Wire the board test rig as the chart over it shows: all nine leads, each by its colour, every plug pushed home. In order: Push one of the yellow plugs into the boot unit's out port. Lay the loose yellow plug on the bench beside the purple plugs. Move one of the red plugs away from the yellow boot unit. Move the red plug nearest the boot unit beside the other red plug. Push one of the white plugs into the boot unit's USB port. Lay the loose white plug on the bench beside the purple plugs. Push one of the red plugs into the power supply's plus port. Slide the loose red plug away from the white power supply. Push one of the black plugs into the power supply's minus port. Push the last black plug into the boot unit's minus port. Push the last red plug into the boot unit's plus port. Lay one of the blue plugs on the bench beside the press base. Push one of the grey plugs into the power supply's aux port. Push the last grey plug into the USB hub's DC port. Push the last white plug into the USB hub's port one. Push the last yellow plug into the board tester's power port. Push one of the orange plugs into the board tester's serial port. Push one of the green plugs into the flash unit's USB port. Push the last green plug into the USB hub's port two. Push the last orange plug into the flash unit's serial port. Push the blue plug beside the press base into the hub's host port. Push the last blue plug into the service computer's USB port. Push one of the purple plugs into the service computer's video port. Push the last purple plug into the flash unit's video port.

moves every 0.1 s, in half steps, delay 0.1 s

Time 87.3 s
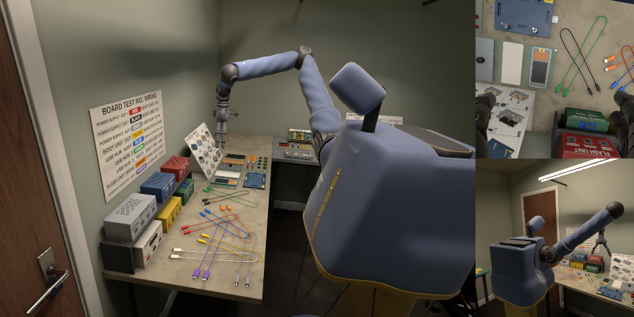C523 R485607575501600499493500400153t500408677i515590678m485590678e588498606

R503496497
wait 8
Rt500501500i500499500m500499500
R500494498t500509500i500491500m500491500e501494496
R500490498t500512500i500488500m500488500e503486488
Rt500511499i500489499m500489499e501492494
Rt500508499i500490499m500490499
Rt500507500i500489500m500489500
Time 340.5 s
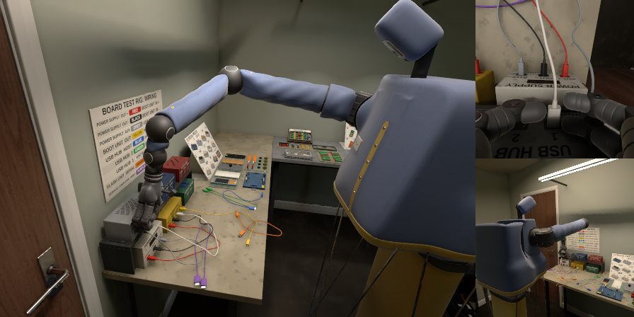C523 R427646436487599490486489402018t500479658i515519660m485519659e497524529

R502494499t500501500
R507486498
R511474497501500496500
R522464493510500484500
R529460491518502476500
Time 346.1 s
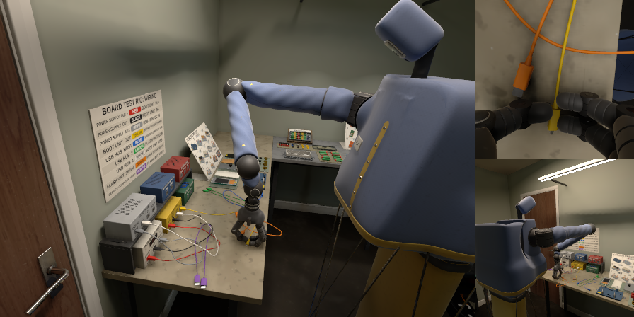C523 R522684461500600500597500477004t500486658i515511660m485513660e502538548

R503496497
R503488497i500487493
R502480499
R502474499
R502470499
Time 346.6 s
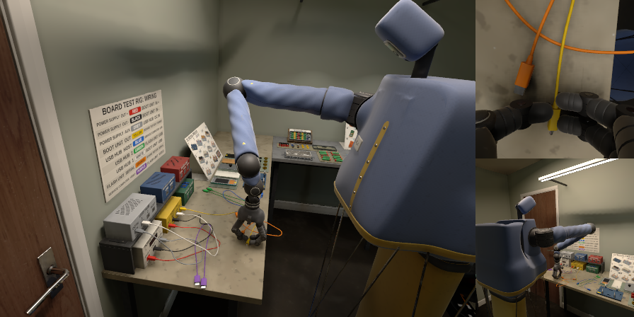C523 R522682461499600500597501477003t500486658i515510659m485513660e502536548

R502468499
R500470498
R501480496e503480505
hold
hold
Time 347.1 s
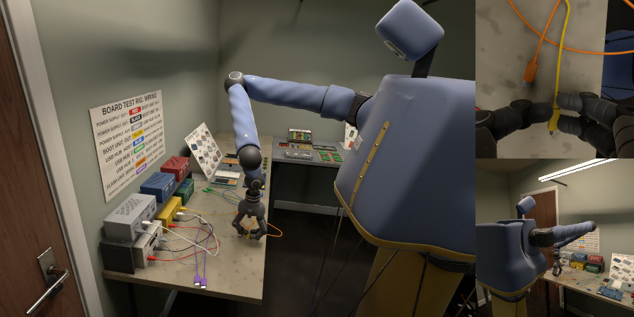C523 R522675461499600500597501477003t500486658i515510659m485513660e503530549

hold
R502522499
R502542499
R502542499
R500528498
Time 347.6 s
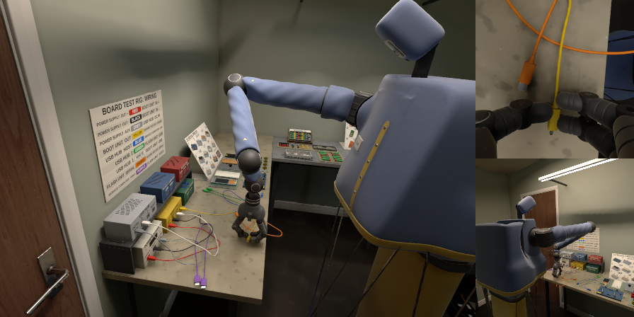C523 R522680461500600500597500477003t500486658i515510659m485513660e502535548

R502514499500500500500t500511493i500492495m500490495
Rt500501498i500501499m500499498
Rt500494501i500508501m500505500
Rt500493501i500508501m500505500
Rt500493501i500508501m500505500
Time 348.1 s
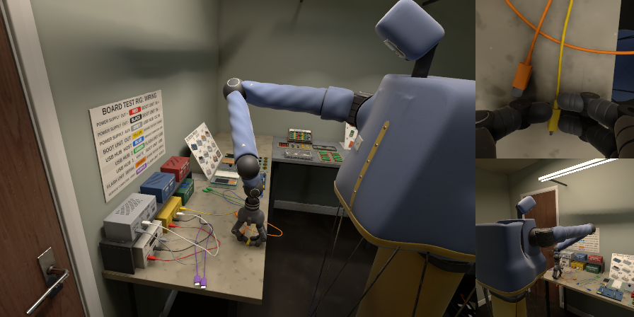C523 R522684461500600500597500477005t500486657i515511659m485514660e502538548

Rt500497500i500503500m500502500
hold
R502494499t500501500
R502474499
R500454498e506464508
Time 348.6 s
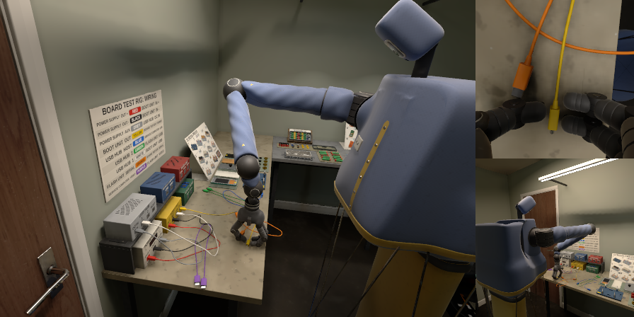C523 R522683461500600500597500477018t500479658i515519660m485519660e502538548

R503450497e506458508
R503458497e507468512
R503476497e505482512
R502492499
R500498498
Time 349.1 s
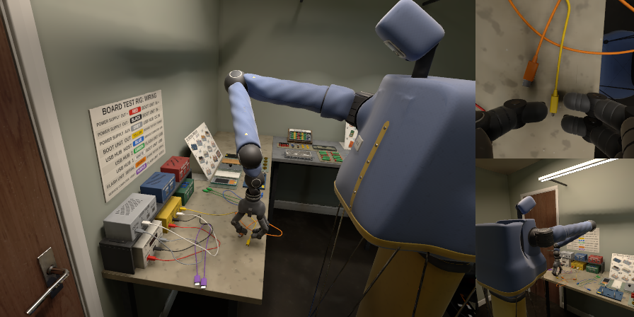C523 R522673461500600500597500477017t500480658i515519660m485519660e503529549

hold
R503500497
R503514497500506500500
R503528497500512500500
R503530497
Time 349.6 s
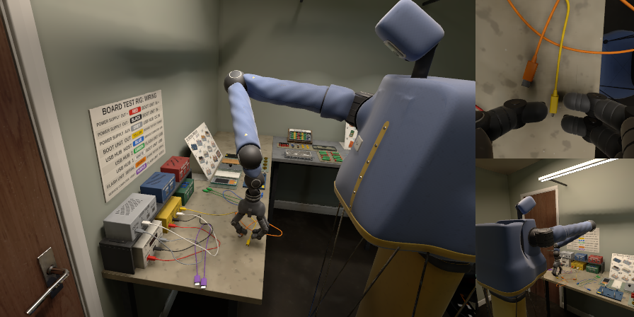C523 R522675460500600500597500475017t500480658i515519660m485519660e503531549

R503528497
R502522499
R502518499
R502512499
R502504499
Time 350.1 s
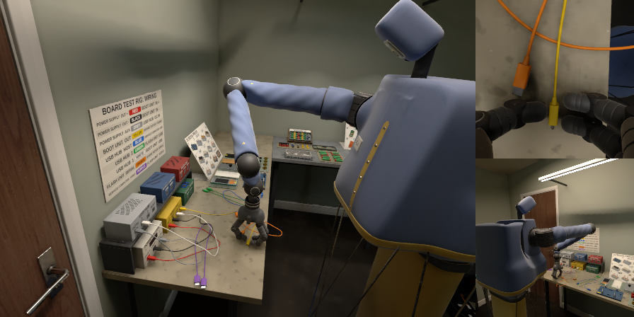C523 R522682460500600500596500472017t500480658i515519660m485519660e502538548

hold
hold
Rt500505500i500495500m500496500
hold
Rm500496500
Rt500503500i500495500m500495500
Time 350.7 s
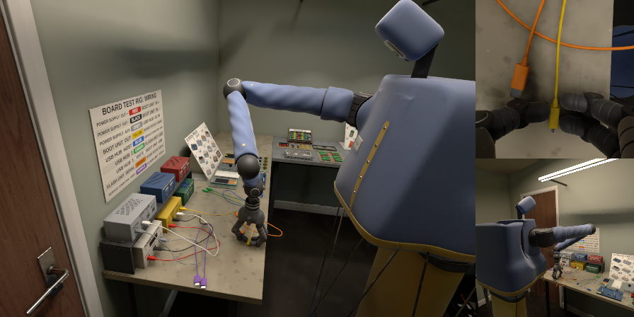C523 R523683460500600500596500472009t500484658i515515660m485516660e502538548

Rt500503500i500495500
Rt500498500i500495500m500501500
Rt500499500i500500499m500499500
R500500498t500503498i500498498m500497498
Rm500496499
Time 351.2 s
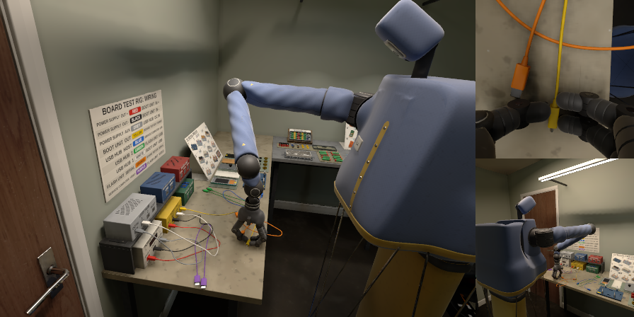C523 R523683460500600500596500472007t500484659i515511660m485514660e502538548

hold
R502494499
R502486499
R502478499e503478505
R503472497
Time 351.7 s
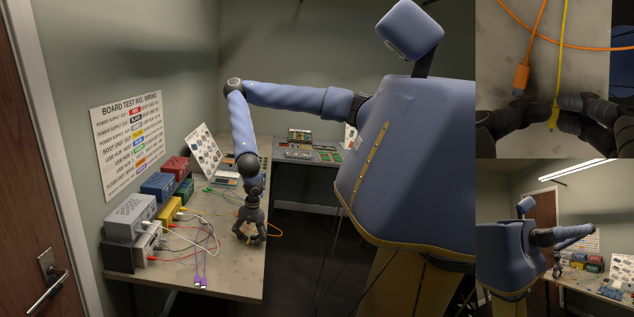C523 R522682460500600500596500472005t500485658i515511659m485513660e502537549

R503468497t500504498i500497499m500496498
R502466499
R500474498t500505498m500495498
hold
R503496497t500506497i500495498m500494497
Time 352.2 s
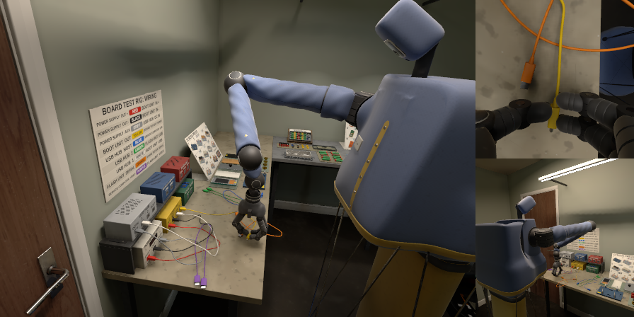C523 R522674460500600500596500472004t500485658i515511660m485513660e503531549

hold
Rt500508496
R500484508500504500500i500494497m500493497
R496458524500508500500
R492434539500512500500t500509495i500493496m500492496
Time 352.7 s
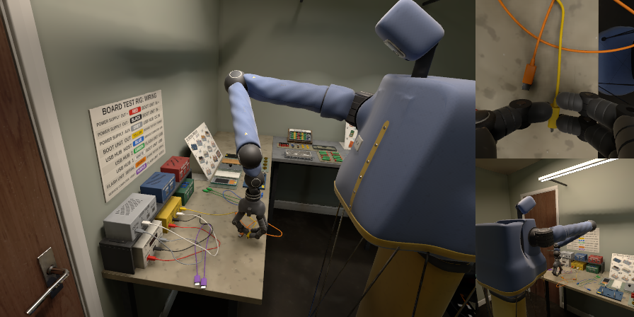C523 R522673461500600500596500471004t500486659i515511660m485513660e503530550

R489420551500520500500e548434570
R485414558500524500500t500510494i500492496m500491495e559428577
R482414562500526498500e566436581
R482416564500530498500e572444582
R477418566502532500500t500511493i500491495m500490495e576450583
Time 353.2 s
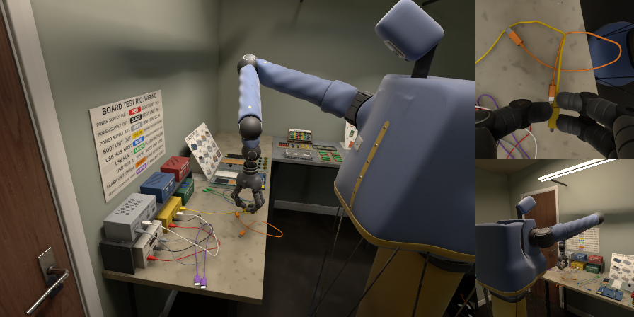C523 R518650478500600499587500451004t500486659i515511660m485513660e517512569

R476422570502534500500e579456578
R476424572502536499500t500512492m500489494e580460574
R469430573502536499500e578474569
R460444577502536499500t500513492i500490494m500488494e571486561
R448476576500538498500e554502547
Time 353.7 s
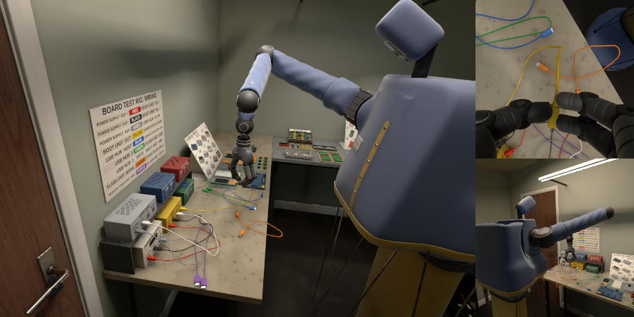C523 R510630498500600499566500425004t500486659i515510660m485513660e539500590

R439516569502538499500t500514491i500489494m500488493
R432542565502538500500
R431550563502538500500
R432552559501536502500t500515490i500488493m500487493e499538512
R434554558501534502500e494536507
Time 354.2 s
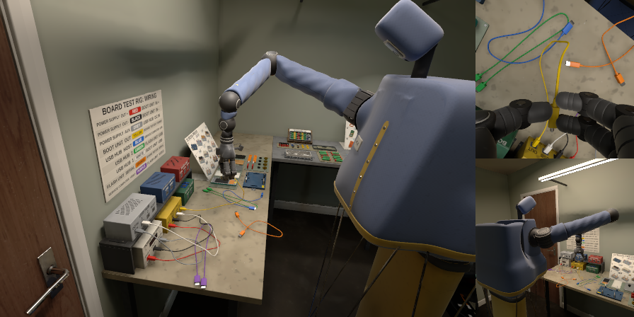C523 R492637518501600499534499406003t500486659i515510660m485513660e547506599

R437562554501534502500t500516489i500487492m500486492e485542500
R437570544501532502500
R442580533501528502500
R447588524501526502500t500517489m500485492
R448588518501524502500e462552478
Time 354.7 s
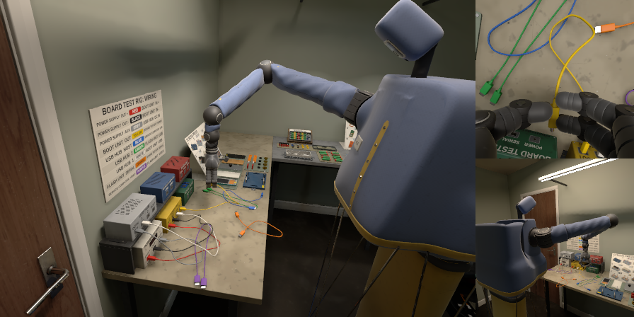C523 R474657531502600499505499400003t500486659i515510660m485513660e542518599

R451580513501520502500
R454560509501512504500e470552480
R455540507501506504500e482556491
R468522504e489546495
R488508499e496524499
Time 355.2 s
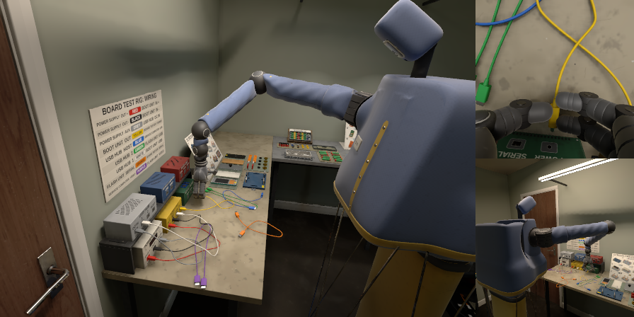C523 R461675535501600500491500400003t500486659i515510660m485513661e533531593

hold
hold
hold
R488498499502504500500
R475500502502508500500
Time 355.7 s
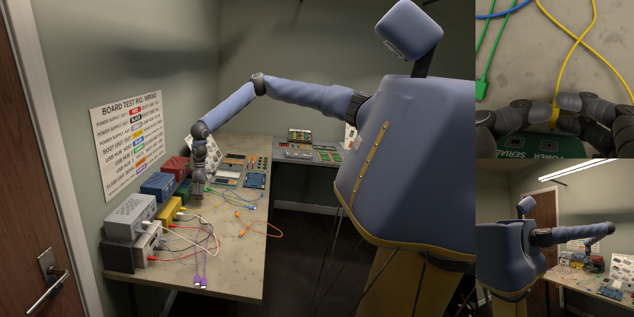C523 R459675535500600500491500400003t500486659i515510660m485513661e533533593

R473502501
R479502501
R485502500
R492504500
R494504499
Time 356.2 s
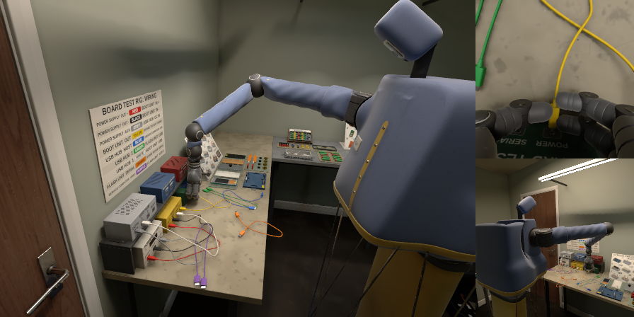C523 R453677536500600500488501401003t500486659i515510660m485513661e530535590

R494502499
R494498499
R494496499
R494498499
hold
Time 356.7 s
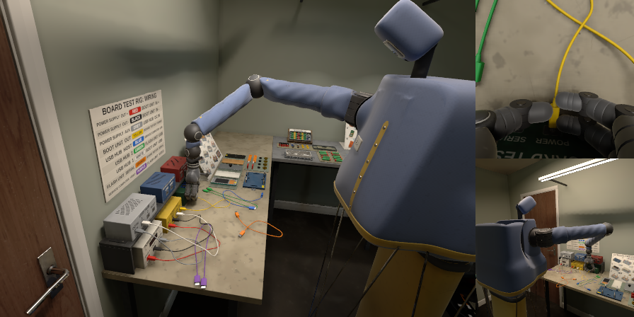C523 R451678536500600501488501401003t500486659i515510660m485513661e529536589

R496496499
hold
hold
R494496499500502502500
R492494500
R490494500500500502500
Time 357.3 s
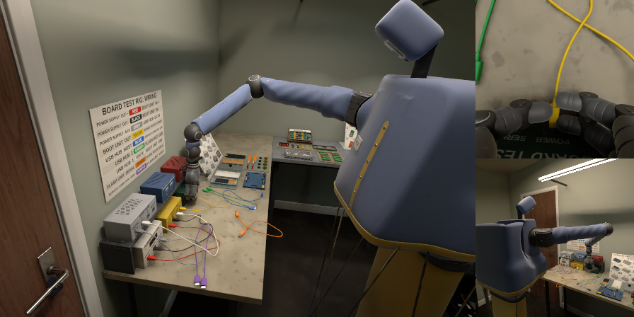C523 R451678536499600500487500401003t500486659i515510660m485513661e529536589

R488494499
R485494500501500502500
R485494500
R490494500
hold
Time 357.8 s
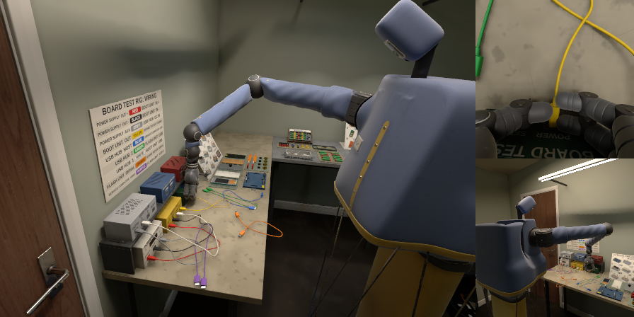C523 R449678536498600501488500401003t500486659i515510660m485513661e528536589

hold
R499496498
R503496497
hold
R503496497
R503496497
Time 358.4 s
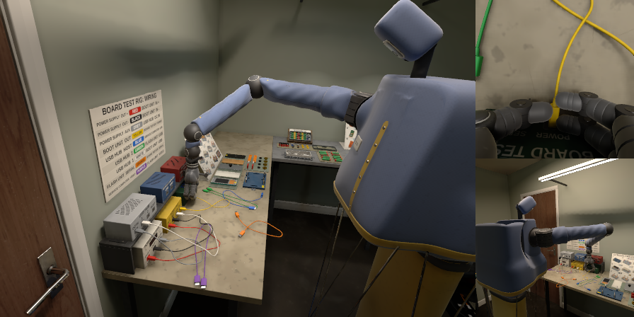C523 R450678536498600501488500401003t500486659i515510660m485513661e529536589

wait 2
R500496498
Rt500513492i500490494m500488494
R499496498t500505497i500496498m500496498
Rt500499500i500501500m500501500
Rt500498500i500502500m500502500
Rt500496500i500504500m500504500
Rt500495500i500505500m500505500
Rt500495500i500506500m500506500
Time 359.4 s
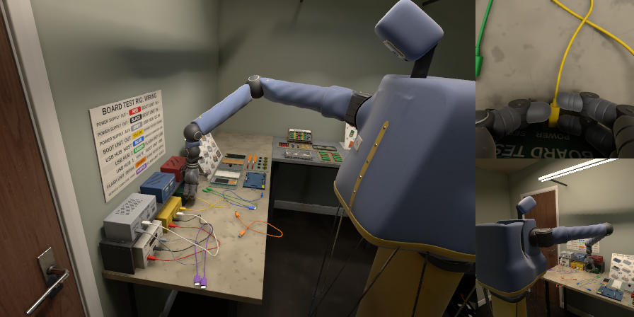C523 R450678536498600501488500401006t500484659i515511660m485514661e529536589

R500496498t500498500m500506500
hold
Rm500504500
R500494498
R503484497
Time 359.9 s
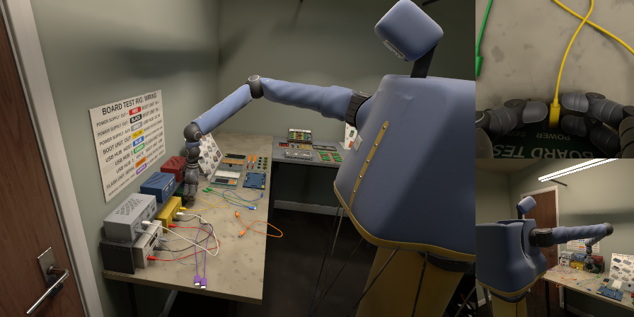C523 R450678536498600501488500401016t500480659i515518660m485519660e529536589

R509472496e502486500
R524460496499504498500m500500501
R535458492499506496500t500501499m500498500
R524472496m500497500
R509490498
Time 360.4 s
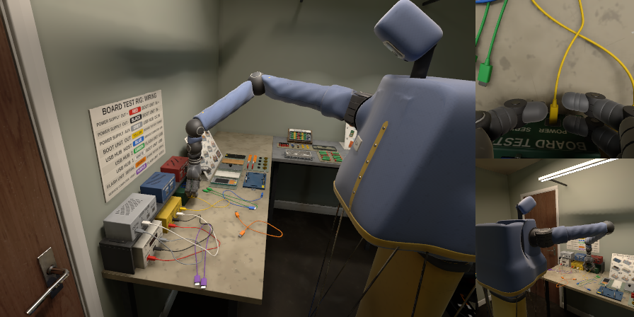C523 R454671535499600500485500401017t500480659i515518660m485521660e532532592

hold
Rm500499500
R507496496t500499500i500502500m500501500
R535492490500498500500m500501500
R563490481500494500500e523496522
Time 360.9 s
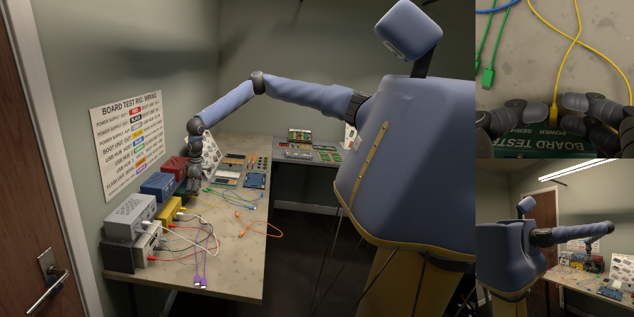C523 R455670535500600500485500401015t500481658i515518660m485518660e532531592

R579492458500482500500e518494517
R583494434500468500500e507494506
R582496420500458500500e490496489
R578498412500450498500
R578500412500446498500
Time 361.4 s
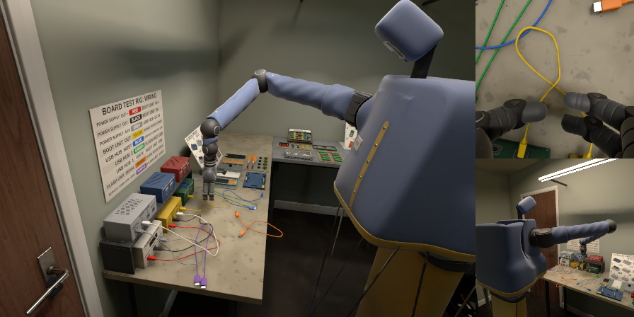C523 R475668522499600500508500400018t500480658i515520660m485519660e535529595

R579500415500444498500
R580496413499442498500e469494466
R580498413499442498500e465494460
R578498412500444500500e461500457
R575498414500448500500e458502452
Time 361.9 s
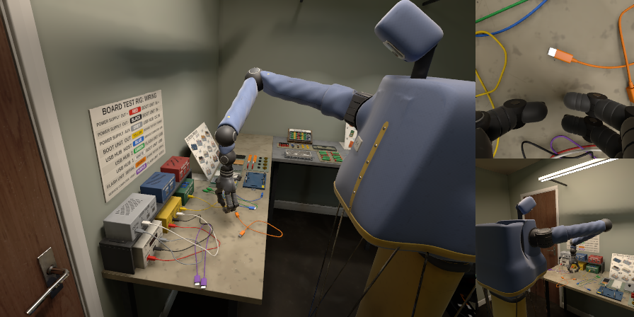C523 R497669498500600500559500419018t500480658i515520660m485519660e526527586

R571508421500456498500e456512446
R563516429499466498500e462520453
R549518444498476500500
R537518460500484500500
R522512479
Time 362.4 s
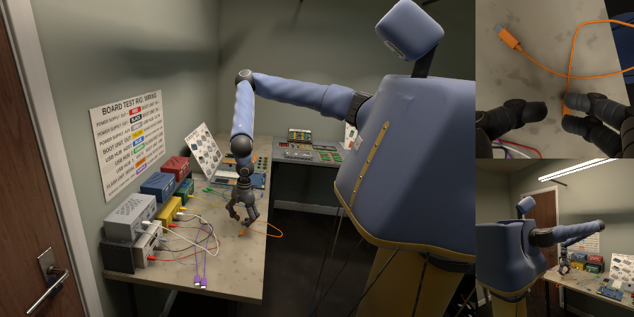C523 R515672478499600500585501447018t500480658i515520660m485519660e514530570

hold
R502496499498500500500
hold
hold
R500514492
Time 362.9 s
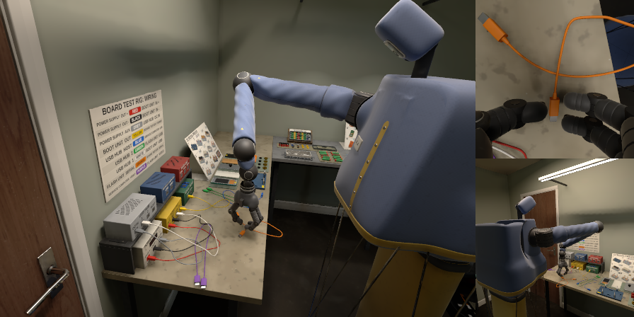C523 R517673476500600500587500450018t500480658i515520660m485519660e513532568

R499528487
R500530492
R501526496
R502522499500498500500e497516495
R502518499
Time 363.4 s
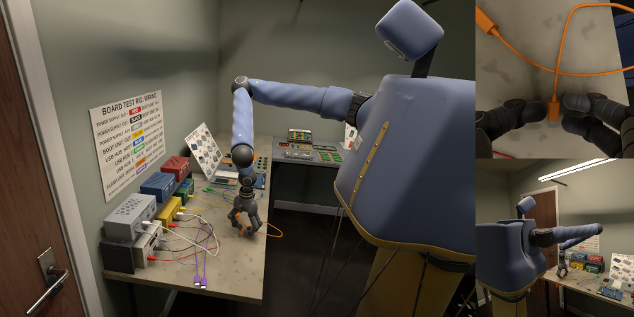C523 R517680474500600500586500450018t500480658i515520660m485519660e511537566

R500510498
R502504499
R502500499
hold
hold
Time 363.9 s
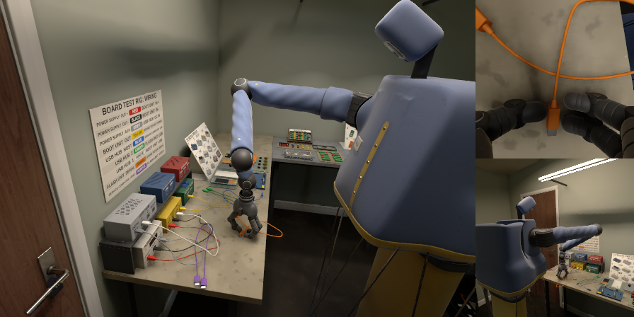C523 R517683474500600500587500451018t500480658i515520660m485519660e510539565

Rt500505500i500495500m500495500
hold
Ri500495500m500495500
Rt500498500i500495500m500500499
Rt500498500i500494500m500501500
hold
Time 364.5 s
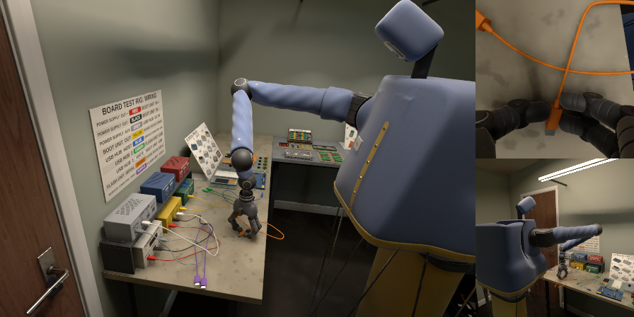C523 R517683474500600500587500451010t500483659i515514661m485516660e510539565

Ri500494499
Rt500504498i500497498m500497499
Rt500510495i500493495m500492496
Rt500516491i500489492m500487493
Rt500517490i500487492m500486492
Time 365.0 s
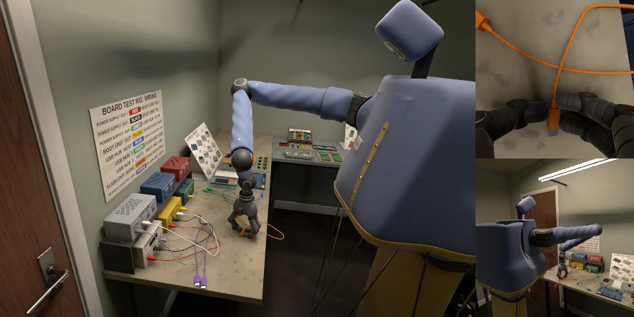C523 R517683474500600500587500450007t500483658i515509660m485516660e510539565

Rm500486493
R502494499
R502484499i500486493
R501476496m500486493
R501472496
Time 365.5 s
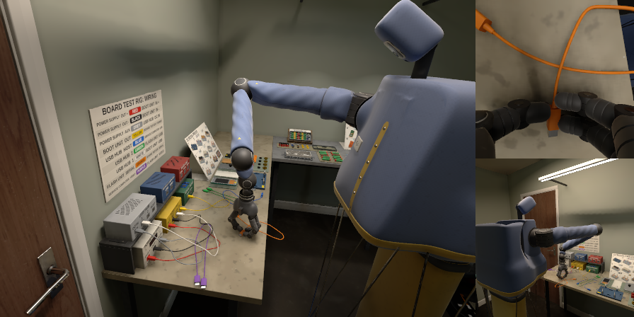C523 R517682474500600500587500451005t500484658i515509659m485515660e511538566

R502470499
R502468499
R500472498
hold
hold
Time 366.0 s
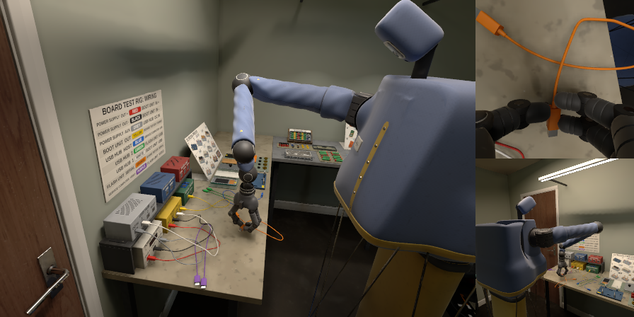C523 R517675474500600500587500451005t500484658i515509660m485515660e512533567

hold
hold
R502522499
R502544499e494532492
R502542499e495530495
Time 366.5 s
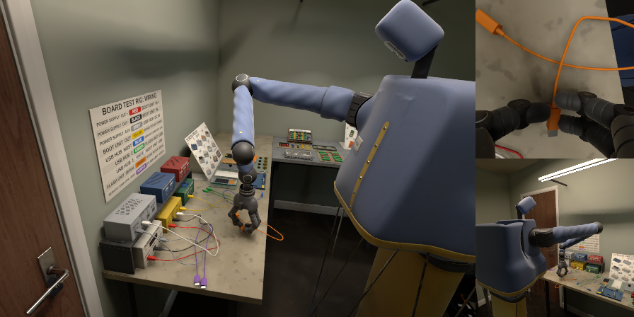C523 R517678474500600500587500450005t500484658i515509660m485515660e511535566

R501528496t500517490m500486493
R502514499t500512493i500492495m500490495
R502502499t500502498i500503498m500499498
Rt500495501i500511500m500505500
Rt500494501i500511501m500505500
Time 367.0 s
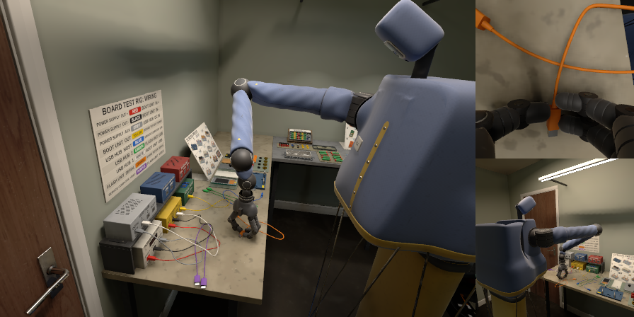C523 R517684474500600500587500450007t500484658i515511659m485516660e510539565

Rt500494502i500510502m500505501
Rt500497501i500504501
Rt500498501m500501501
R502494499t500498500
R502474499
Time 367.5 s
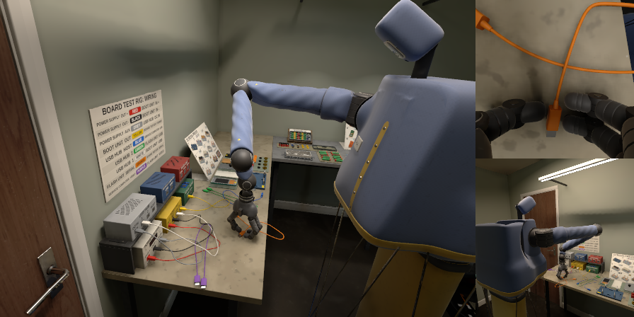C523 R517684474500600500587500451020t500478659i515520660m485521660e510539565

R503454497t500500499
R501450496t500501500
R502458499
R502476499
R500492498
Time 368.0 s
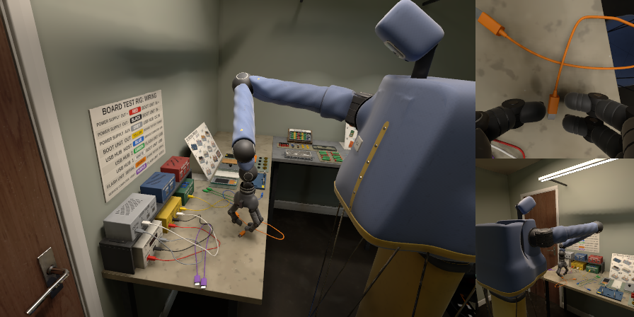C523 R517674474500600500587500451020t500478658i515520660m485521661e512533567

hold
hold
R503514497502510500500
R503528497502518500500e494524492
R503532497500514500500e497524497
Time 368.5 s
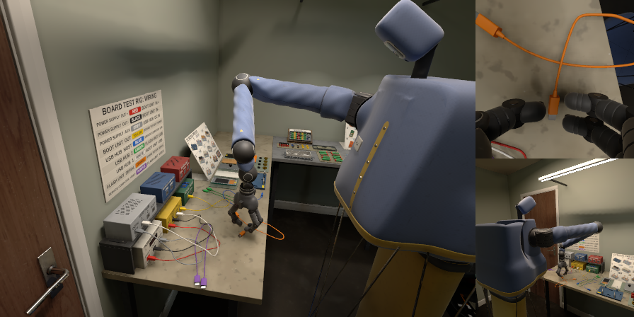C523 R517676474500600500584500446020t500478659i515520660m485521661e511533566

R503528497
R503522497
R502516499
R500508498
R500502498
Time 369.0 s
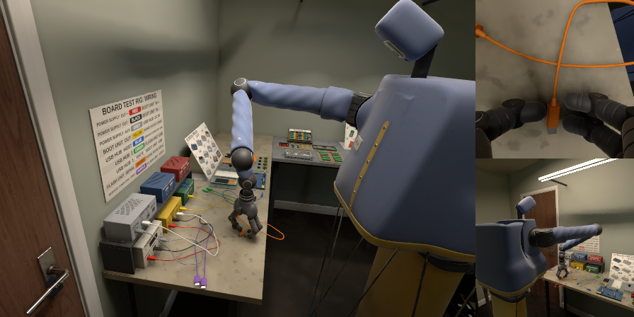C523 R517683474500600500582500443020t500478659i515520660m485521661e510539565

R502500499
hold
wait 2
Rt500505500i500495500m500494499
hold
Ri500495500
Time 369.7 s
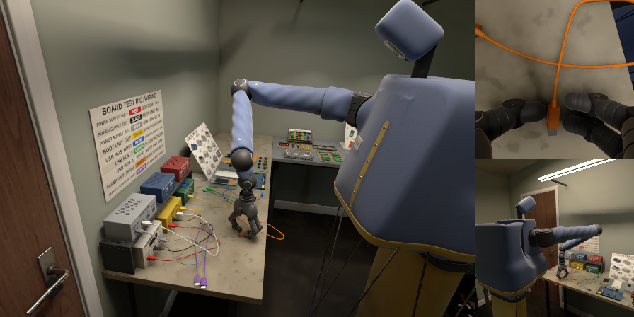C523 R517683474500600500582500443018t500479659i515520660m485519660e510540565

Rt500503500i500495500m500495500
Rt500498500i500495500m500501500
Ri500495500m500501500
Ri500495500
Ri500494500
